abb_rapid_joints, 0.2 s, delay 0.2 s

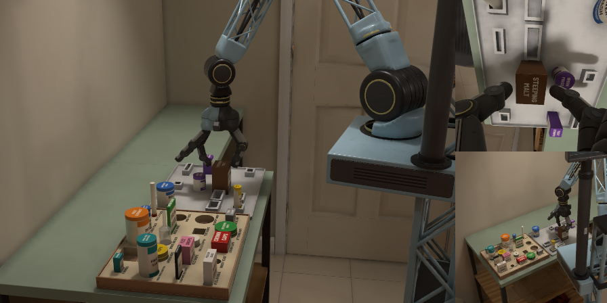R joints 24 30 33 129 -35 29 22, 546 34 107, 0 0 -100, 97 25 -1, 59, tips 0 -42 176, 30 125 157, 0 40 178, -30 119 162. Torso joints 517. Camera -118 1474 717, 38 -86 -34, -91 -40 -1
MoveAbsJ [24.4,30.2,33.0,129.5,-34.5,29.2,21.7], vmax, fine, tool0;
g_MoveTo 58.9;
Set_thumb [0.0,-42.1,175.7];
Set_index [30.3,124.8,156.8];
Set_middle [0.0,40.1,178.0];
Set_ring [-30.3,118.8,162.1];
Set_torso [516.7];

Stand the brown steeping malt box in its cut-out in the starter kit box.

MoveAbsJ [23.3,31.0,31.7,129.7,-35.8,28.0,22.6], vmax, fine, tool0;
g_MoveTo 58.6;
Set_thumb [0.0,-41.3,175.8];
Set_index [30.3,125.2,157.0];
Set_middle [0.0,39.2,178.0];
Set_ring [-30.3,124.4,156.5];
